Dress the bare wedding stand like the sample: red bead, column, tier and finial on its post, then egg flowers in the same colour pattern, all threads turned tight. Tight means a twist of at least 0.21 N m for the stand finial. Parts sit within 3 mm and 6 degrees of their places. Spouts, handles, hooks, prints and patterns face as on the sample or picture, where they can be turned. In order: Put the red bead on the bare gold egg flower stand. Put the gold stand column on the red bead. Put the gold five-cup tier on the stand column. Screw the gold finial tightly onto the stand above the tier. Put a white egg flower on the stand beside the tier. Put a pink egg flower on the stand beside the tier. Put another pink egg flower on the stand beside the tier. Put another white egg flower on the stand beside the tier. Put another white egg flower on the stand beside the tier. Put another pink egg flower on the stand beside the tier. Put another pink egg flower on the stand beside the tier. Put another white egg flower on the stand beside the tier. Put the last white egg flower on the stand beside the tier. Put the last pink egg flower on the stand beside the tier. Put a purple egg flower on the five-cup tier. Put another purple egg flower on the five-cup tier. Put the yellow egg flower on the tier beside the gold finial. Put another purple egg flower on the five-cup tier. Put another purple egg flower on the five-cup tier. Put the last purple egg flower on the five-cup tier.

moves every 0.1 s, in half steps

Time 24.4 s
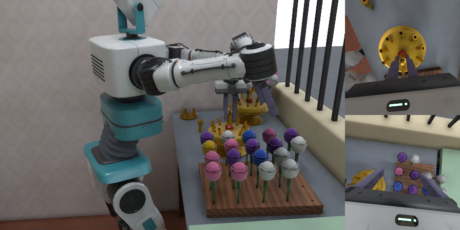C521 R587606530542591501502500400128e554546454 L560638580500600500600500500023e501572627

hold
hold
hold
hold
R506500489 L500482500e498484505
R514500474 L501462502500500500540
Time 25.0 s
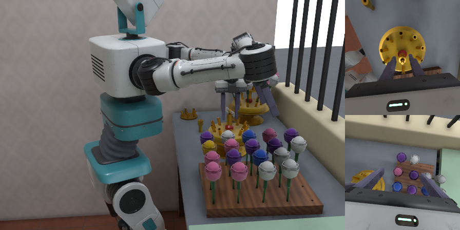C521 R588606528542591501502500400128e554546454 L560635581500600500600500500045e502571628

R521500455 L498440505500500500540
R527500444 L493434519500500500540
R524498452 L480466551500500500540
R516498468 L468506583500500500540
R508500488 L464528598498500501540e447512577
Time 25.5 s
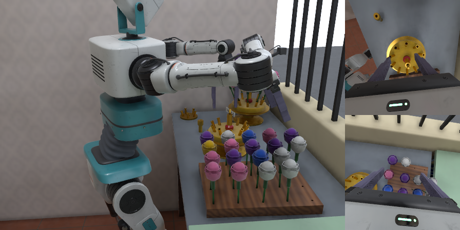C521 R594606517542591501502500400128e549549443 L555627594501600500600499500085e497567637

R503500497 L466532597500500500540
L465532596501500502540
L465534596501500502537
L466532597
L463532596
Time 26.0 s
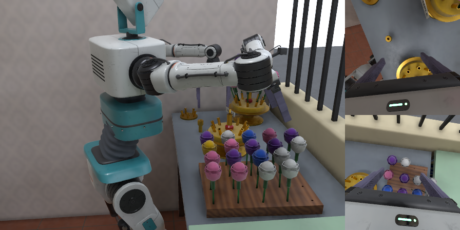C521 R594606517542591501502500400128e548549443 L545636621501600500600499500128e480571655

L465532596e441506540
L465532596e440504537
L466532597e440506532
L465532596e446504527
L465530596
